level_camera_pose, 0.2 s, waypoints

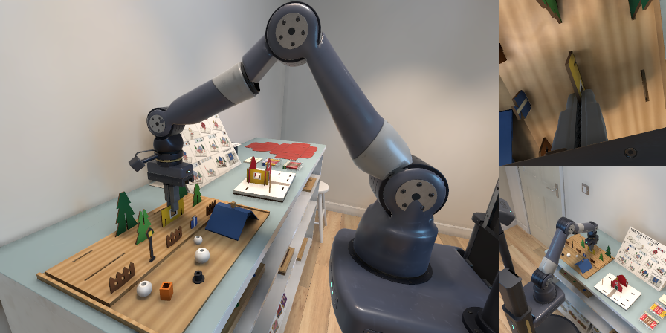R -196 301 585, 0 100 0, -92 0 39, 2. Base. Camera 356, 1 30 95, 100 -3 0
R451575396500600500408500539002 B500500500

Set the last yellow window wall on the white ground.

R451575396500600500408500539000
